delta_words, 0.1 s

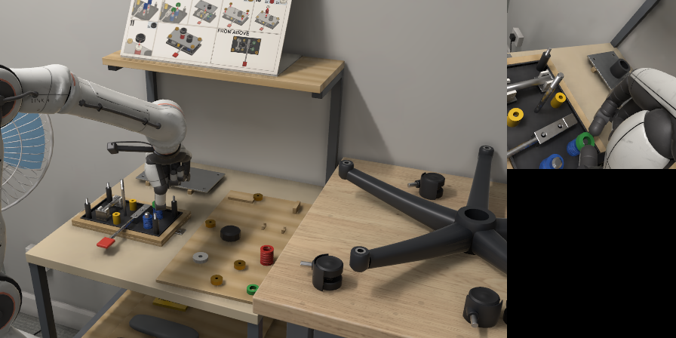R -223 737 1316, 0 100 -2, -14 2 99, 7, tips 25 45 154, 25 84 156, 9 63 91, -14 59 82, -31 59 74. Base. Camera 785, 0 44 90, 100 -1 0

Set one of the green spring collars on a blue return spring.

R down 5 away 1 tipaway 0 close 7t501504499i501498499m500499500r500500500l501500500 B500500500
